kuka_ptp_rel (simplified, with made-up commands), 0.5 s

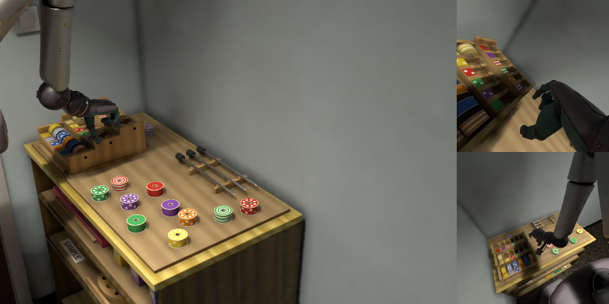R joints 12 51 15 136 -10 -56 -18, 447 75 133, 27 6 -96, 91 31 28, 43, tips 15 7 124, 15 86 125, 6 44 74, -10 40 66, -22 39 59. Torso joints 721. Base. Camera -114 -1224 784, 54 70 -46, 79 -61 0

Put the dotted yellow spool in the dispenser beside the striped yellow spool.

PTP_REL {A1 4.63, A2 2.84, A3 -13.12, A4 -1.19, A5 -8.09, A6 -3.74, A7 -9.85}
GRIP(42.9)
